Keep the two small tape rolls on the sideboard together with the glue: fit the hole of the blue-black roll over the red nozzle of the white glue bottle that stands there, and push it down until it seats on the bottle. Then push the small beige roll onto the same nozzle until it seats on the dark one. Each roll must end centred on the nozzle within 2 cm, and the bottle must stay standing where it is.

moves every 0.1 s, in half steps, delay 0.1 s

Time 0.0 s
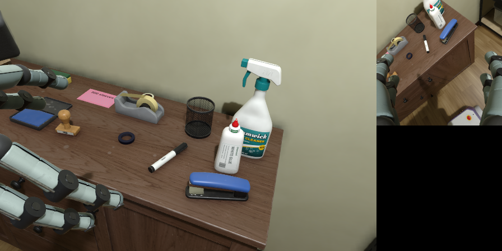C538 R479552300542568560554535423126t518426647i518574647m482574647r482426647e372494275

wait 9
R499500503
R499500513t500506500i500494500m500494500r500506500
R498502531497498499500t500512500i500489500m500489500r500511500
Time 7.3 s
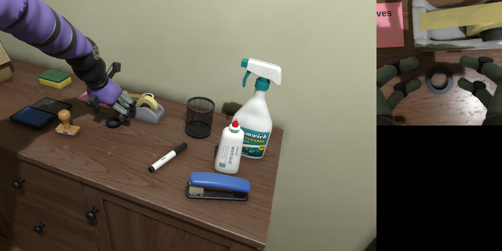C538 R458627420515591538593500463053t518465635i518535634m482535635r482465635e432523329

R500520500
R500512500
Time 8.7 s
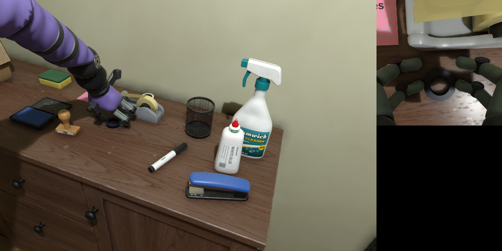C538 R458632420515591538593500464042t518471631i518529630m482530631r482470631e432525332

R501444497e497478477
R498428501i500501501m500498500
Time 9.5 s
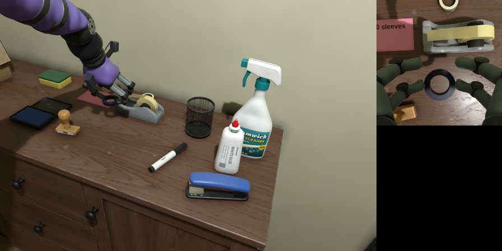C538 R458612420515591538593500463041t518471631i518528631m482530631r482470631e431518324

hold
Rm500496499r500503499
R502498499
R505488496
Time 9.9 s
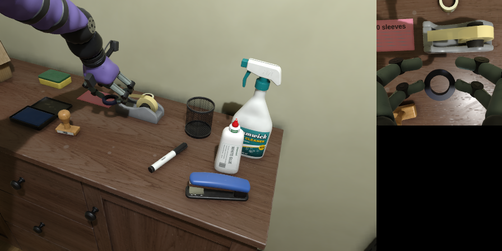C538 R458612420515591538593500463041t518471631i518528631m482530631r482471631e431518324

R511474491500502500500
R526458480500504500500
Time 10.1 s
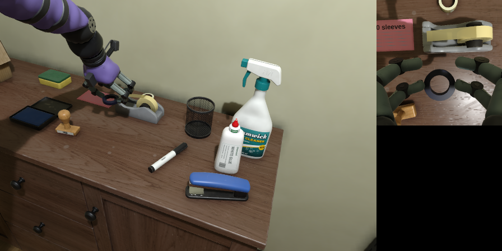C538 R459611420515591538593500463041t518471631i518528631m482529631r482471631e431517323

R542446470500504500500m500496499r500504498
R557442459500506500500
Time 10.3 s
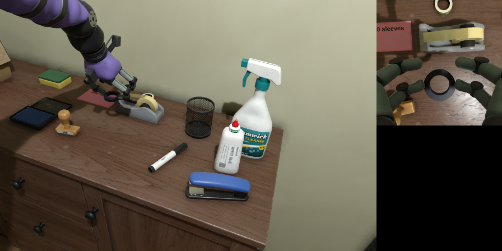C538 R461606418516591538593500462041t518471631i518528631m482529631r482470631e431516321

R565446453500508500500
R572454448502510499500e518486456
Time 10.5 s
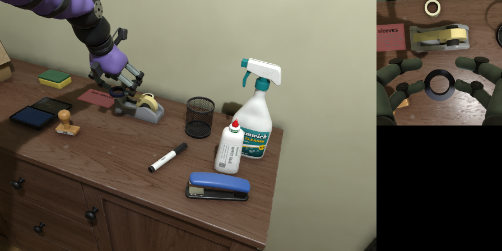C538 R466601415516591538592500461041t518471631i518528631m482529631r482471631e431513316

R576462444502510499500
R578468444500510500500m500495499
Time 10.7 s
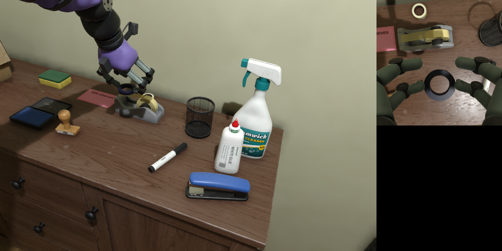C538 R475594408518591538590500457041t518471631i518528631m482529631r482471630e433512311

R577474446500510500500r500504499
R581480445502510499500
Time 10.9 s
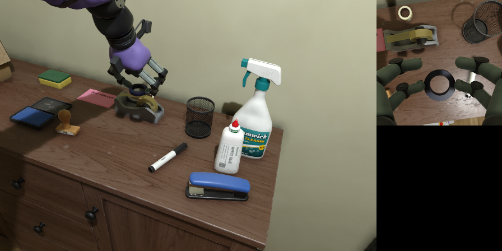C538 R484591401520591537588500453041t518471631i518528631m482529631r482471630e435511307

R583482444502512499500m500495498
R584486446500512500500
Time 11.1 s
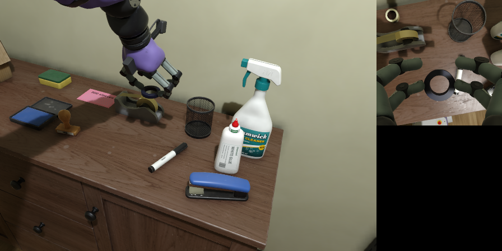C538 R493588395521590537586500450041t518471631i518528631m482529631r482471630e437511303

R584490446500510500500
R586494447502510499500r500505499e536516476
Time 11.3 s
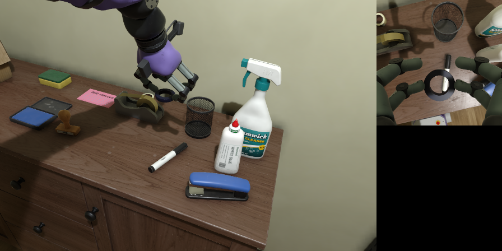C538 R502587389523590536584500446041t518471631i518528631m482529631r482471631e440511301

R586494451502510499500e539522479
R584500456499508498500
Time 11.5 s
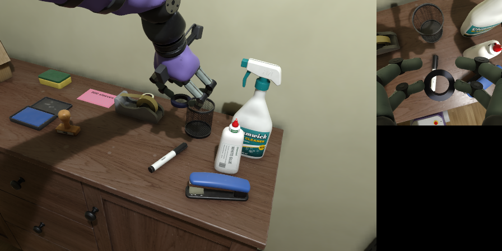C538 R512586382524590536582500443041t518471631i518528631m482529630r482470631e443513298

R575502462499506498500
R561502470502504499500
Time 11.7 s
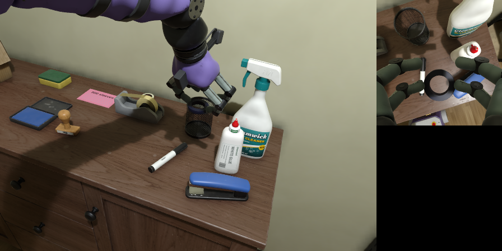C538 R519586378526590535580500440041t518471631i518528631m482529630r482470631e448516297

R549502477500504500500r500506498
R533502486
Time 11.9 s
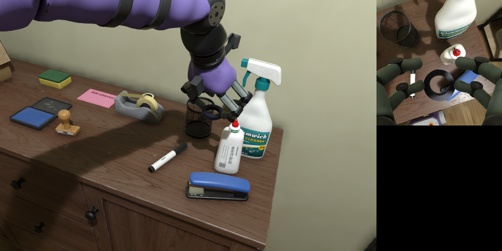C538 R529586374526590535579500439041t518471631i518528631m482529630r482470631e451519296

R520500492
R508500494502502499500
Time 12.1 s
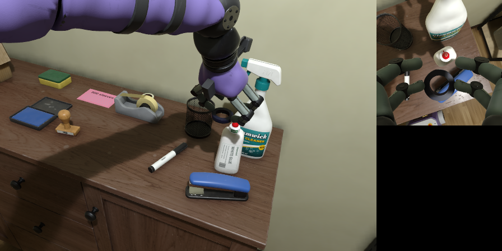C538 R533587372527590534578500438041t518471631i518528631m482529630r482471631e453521297

hold
hold
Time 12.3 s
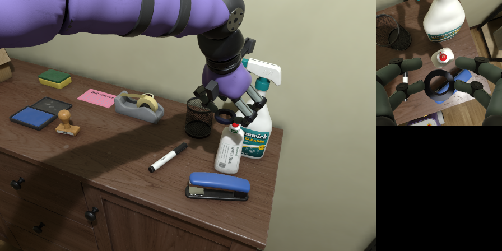C538 R534587372527590534578500438041t518471631i518528631m482529630r482471631e454521297

R503500497
R505498496r500506498
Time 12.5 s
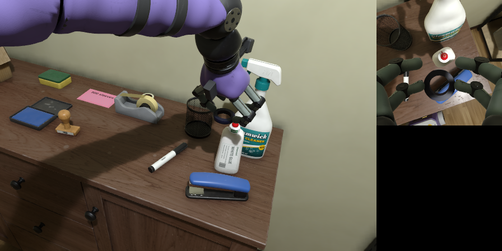C538 R533587372527590535578500438041t518471631i518528631m482529630r482471631e453521297

hold
hold
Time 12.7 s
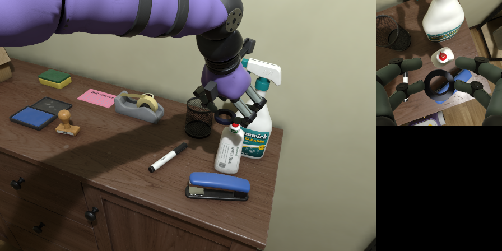C538 R534587371527590534578500437041t518471631i518528631m482529630r482471631e454521297

R497500503
R495500504
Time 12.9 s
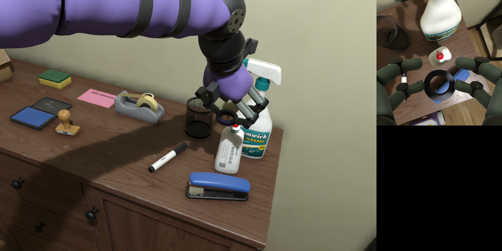C538 R535587371528590534577500437041t518471631i518528631m482529630r482471630e454521296

R497500503m500495499r500507499
hold
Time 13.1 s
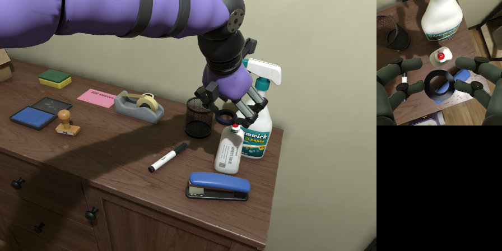C538 R534587371527590534578500437041t518471631i518528631m482529630r482471630e454521296

hold
Rr500506498
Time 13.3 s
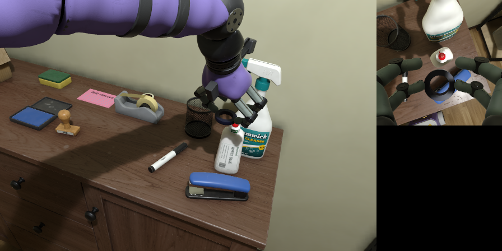C538 R534587371527590534578500437041t518471631i518528631m482529631r482471631e454521297

hold
R500500500
R503500503
R508498508
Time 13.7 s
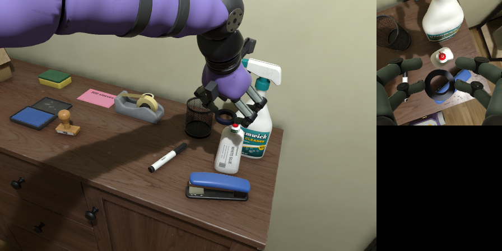C538 R534587372527590534578500437041t518471631i518528631m482529631r482471631e454521297

R514500514m500494498
R523500523
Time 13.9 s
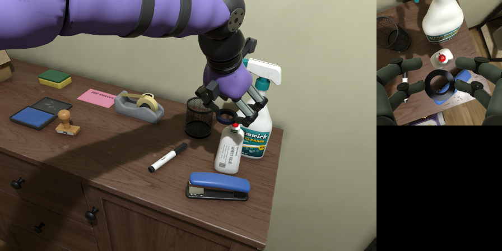C538 R535587373527590534578500437041t518471631i518528631m482529631r482471631e454522298

R529508527
R529518529
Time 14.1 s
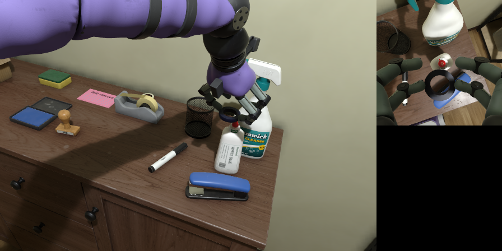C538 R538587375527590534578500437041t518471631i518528631m482529631r482471631e456526300

R522528521r500505497
R508534510
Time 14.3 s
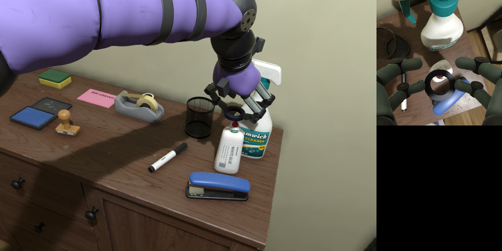C538 R540588377527590534578501437041t518471631i518528631m482529631r482471631e459531304

R503532501
R502526499
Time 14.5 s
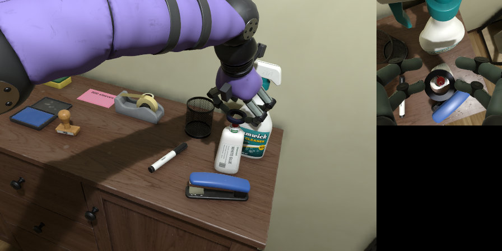C538 R542593380527590534578501437041t518471631i518528631m482529631r482471630e460533306

R500522500m500494498
R499516498
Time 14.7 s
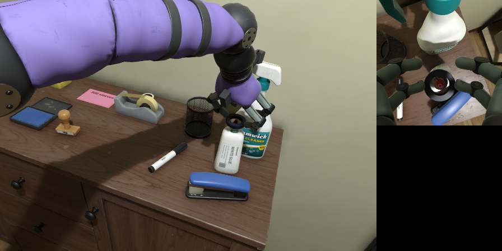C538 R542596380527590534578500437041t518471631i518528631m482529631r482471630e461534305

R499512498
R500512500m500493498r500506499
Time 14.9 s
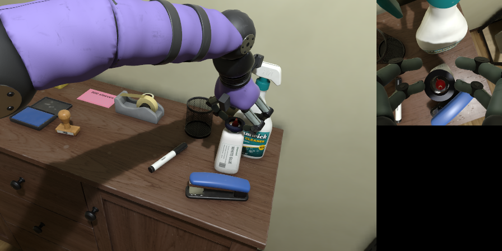C538 R542598379527590534578500437041t518471631i518528631m482529631r482471630e461534305

R500512500
R500510500
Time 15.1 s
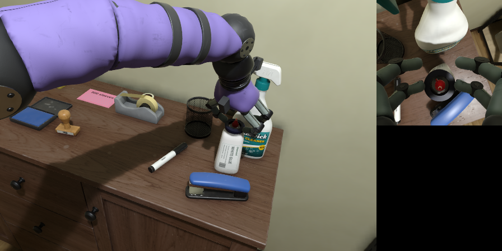C538 R542599379527590534578500437041t518471631i518528631m482529631r482471630e461534305

R499506498
hold
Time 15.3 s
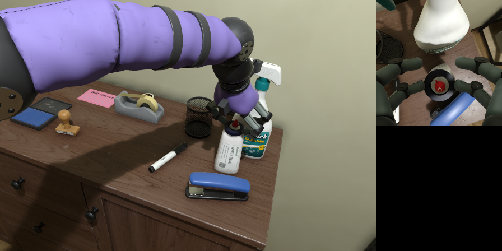C538 R542600379527590534578500437041t518471631i518528631m482529631r482471630e461534305

Rm500494498
hold
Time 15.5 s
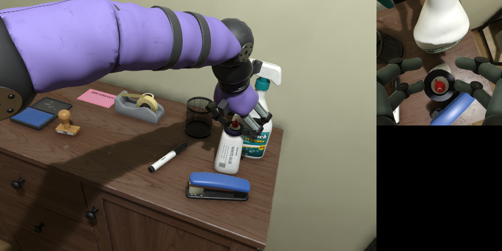C538 R542600379527590534578500437041t518471631i518528631m482529630r482471630e461534305

hold
Rt500499500i500501500m500495498r500505499
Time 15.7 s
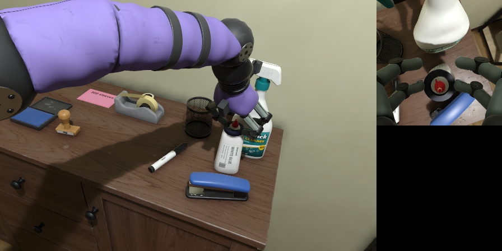C538 R542600379527590534578500437041t518471631i518528631m482528630r482471630e461534305

Rt500494503i500506503m500501503r500500503
Rt500494504i500506504m500502504r500499504
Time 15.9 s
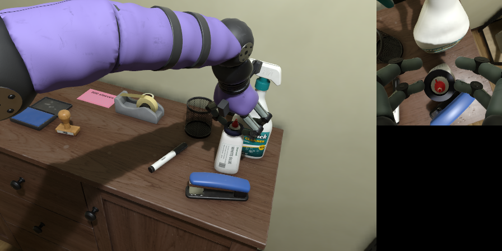C538 R542600379527590534578500437041t518471631i518529631m482528630r482471631e461534305

Ri500505503m500503505r500498504
Rm500503503r500498503
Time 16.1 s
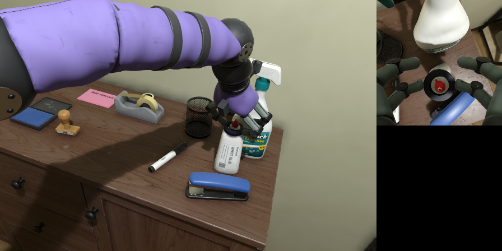C538 R542601379527590534578500437050t518467633i518533633m482530632r482469633e461534305

Rm500503501r500497501
Rm500503500r500497500
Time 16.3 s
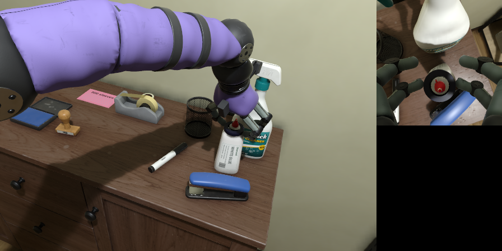C538 R542601379527590534578500437053t518465634i518534634m482532635r482468635e461534305

Rr500498499
hold
R500498500
R500488500e502500495
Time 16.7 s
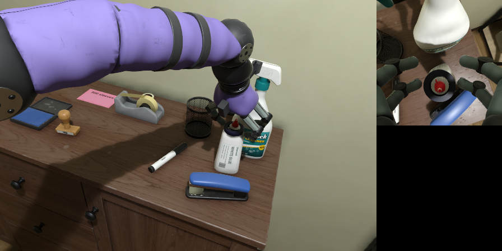C538 R542601379527590534578500437053t518465635i518535634m482535635r482466635e461534305

R498472501
R485450500
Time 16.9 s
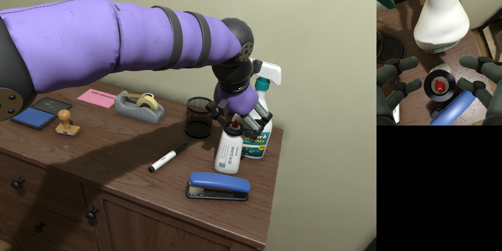C538 R542600379527590534578500437053t518465635i518535634m482535635r482466635e462534305

R467428505500498500500
R444430517500496500500
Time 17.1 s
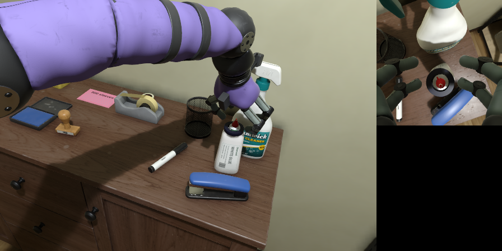C538 R541595379527590534578500437053t518465635i518535634m482535635r482466635e460532304

R424448536502496499500
R414468553502494499500
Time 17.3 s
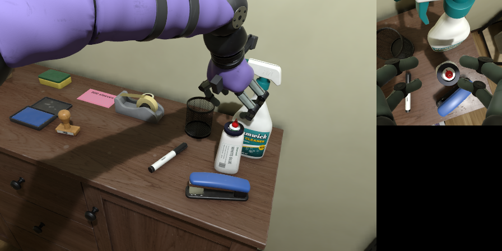C538 R535586381527590535579500438053t518465635i518535634m482535635r482466635e456527304

R415480561502492499500
R418490569502492499500e470484521
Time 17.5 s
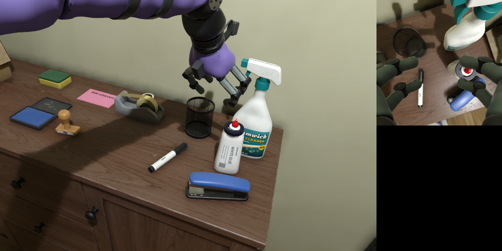C538 R525582387527589536580500440053t518465635i518535634m482535635r482466635e451522305

R421494576502492499500e475492528
R426498578502492499500e476498536
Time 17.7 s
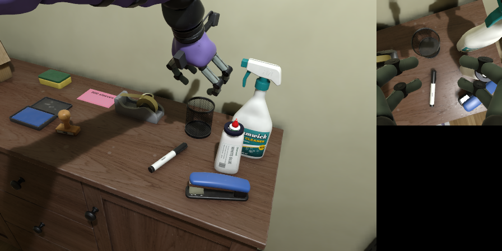C538 R516581395526589538582500442053t518465635i518535634m482535635r482466635e447520307

R427502580502490499500e478504540
R430506581504490498500e481512543
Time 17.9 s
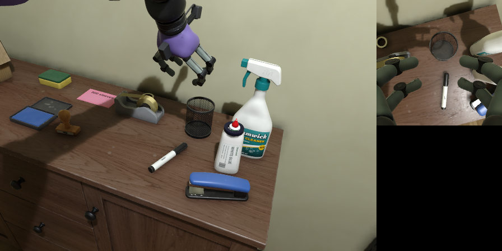C538 R508581404525588539584500445053t518465635i518535634m482535635r482466635e444519312

R433508584504492498500e482518544
R434514586504490498500
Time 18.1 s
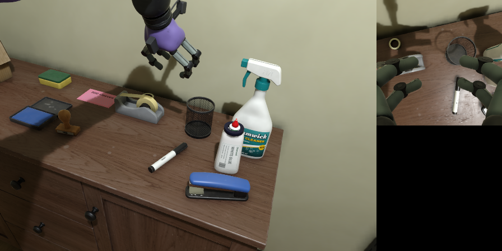C538 R502581411524588540585500448053t518465635i518535634m482535635r482466635e442520316

R436518585504490498500
R440526584504492498500
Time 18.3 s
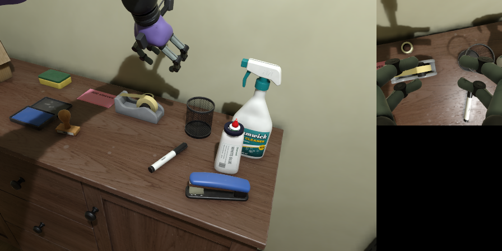C538 R493583423523587543587500451053t518465635i518535634m482535635r482466635e440523322

R444534584503490497500
R452546583504490498500
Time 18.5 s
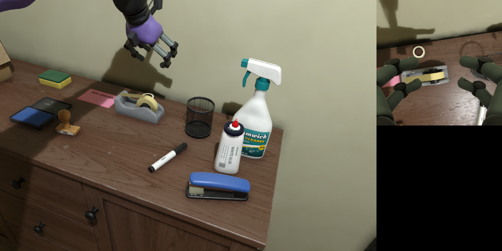C538 R486586433522587544589501454053t518465635i518535634m482535635r482466635e438527329

R460558580504492498500
R476570568504494498500
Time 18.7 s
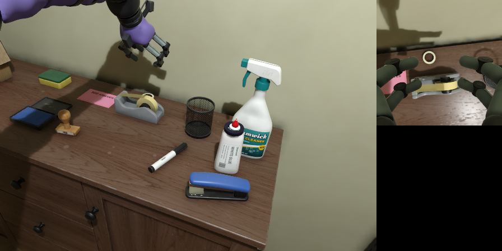C538 R481589440521586546590500457053t518465635i518535634m482535635r482466635e437533336

R490580554504494498500
R504576535502494499500
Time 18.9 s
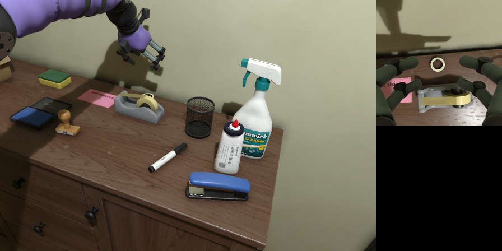C538 R477599450520586547592500460053t518465635i518535634m482535635r482465635e435541343

R510564520502496499500
R512546508502498499500
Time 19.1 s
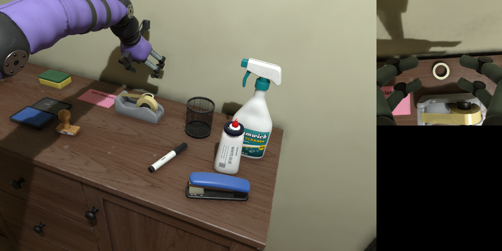C538 R478608454519586548593500462053t518465635i518535634m482535635r482465635e436548347

R512532502502498499500
R506516500
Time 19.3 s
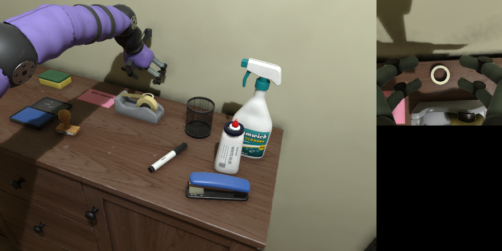C538 R479614456519585549593500463053t518465635i518535634m482535635r482465635e437552348

hold
hold
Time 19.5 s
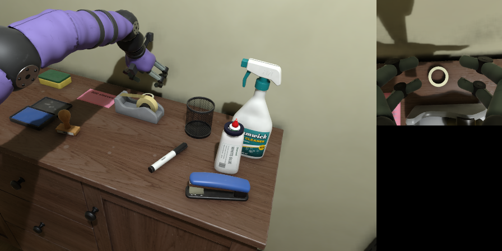C538 R480616456519585549593500464053t518465635i518535634m482535635r482465635e438553348

hold
R500506500
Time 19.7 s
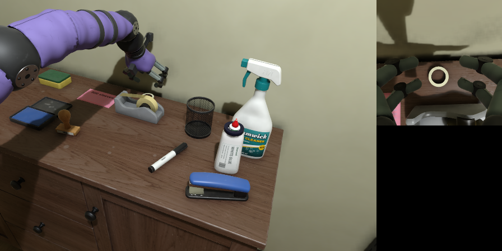C538 R480616456519585549593500464053t518465635i518535634m482535635r482465635e438553348

R498514501
R497528503
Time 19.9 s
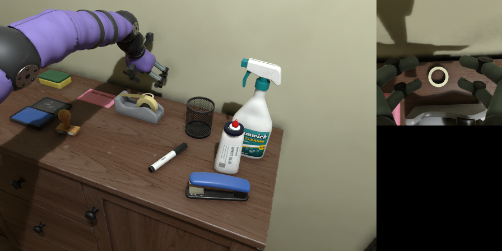C538 R480616456519585549593500464053t518465635i518535634m482535635r482465635e438553348

R498538505
R500542506
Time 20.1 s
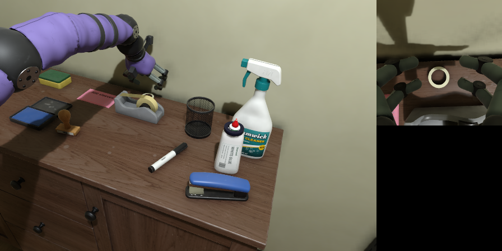C538 R479619456519585549593500464053t518465635i518535634m482535635r482465635e438554348

R500540506
R500534504
